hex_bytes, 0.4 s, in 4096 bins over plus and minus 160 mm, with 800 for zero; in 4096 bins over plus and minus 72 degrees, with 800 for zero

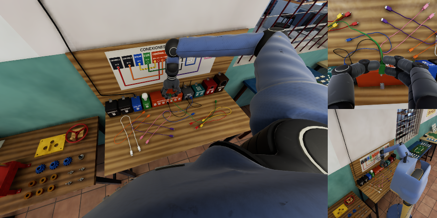R 50 632 570, 0 100 0, -99 0 -15, 7, tips 0 -17 158, 15 10 160, -15 16 160. Base. Head -20 54. Camera 884, 0 81 58, 100 0 0

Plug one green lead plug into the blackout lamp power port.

824C28B4E7E77FE7ACFFF800800800800800800800800800800800800800800
